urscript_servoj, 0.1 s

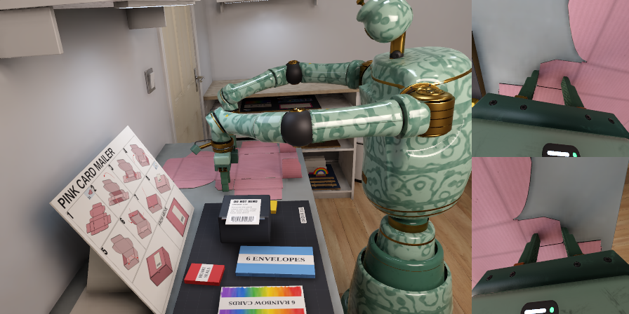R joints 101 35 -103 68 127 -93 60, 604 -257 14, -1 5 -100, 0 -100 -5, 44. L joints 98 11 -97 59 124 -96 76, 604 68 14, 0 -6 -100, 0 -100 6, 46. Torso joints 290. Base. Camera 463 1156 546, 9 -92 -37, -100 -7 -7
servoj([1.7680, 0.6031, -1.8047, 1.1835, 2.2125, -1.6294, 1.0458]) # right
rq_move(153) # right
servoj([1.7041, 0.1886, -1.6956, 1.0214, 2.1602, -1.6783, 1.3301]) # left
rq_move(149) # left
set_torso([0.290])
set_base([0.000, 0.000, 0.0000])

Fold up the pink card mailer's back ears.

servoj([1.7805, 0.5993, -1.8016, 1.1942, 2.2278, -1.6397, 1.0597]) # right
rq_move(155) # right
servoj([1.7121, 0.1853, -1.6853, 1.0290, 2.1715, -1.6754, 1.3345]) # left
rq_move(154) # left
set_base([0.000, 0.000, -0.0005])
